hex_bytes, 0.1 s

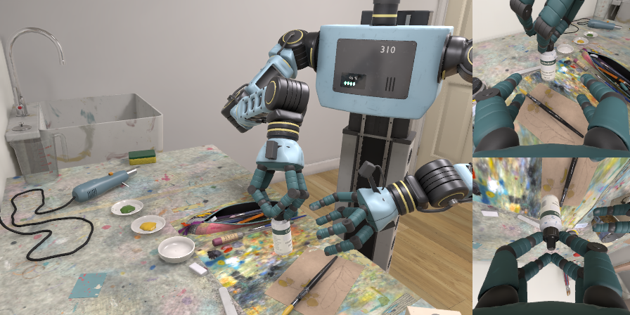R 73 335 577, -11 87 -48, 86 -16 -48, 17, tips 18 -17 130, 19 16 130, -19 6 126, -19 -6 126. L 167 374 591, -90 44 5, 7 3 100, 86, tips 19 51 131, 19 -52 131, -19 -52 131, -19 51 131. Camera 503, 0 37 93, 100 0 0

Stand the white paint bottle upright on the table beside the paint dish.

75A71483582E7E17DAFB78008008008008008008007F27FC80080080081380172680179A80237F800800800800800800800800800800800800
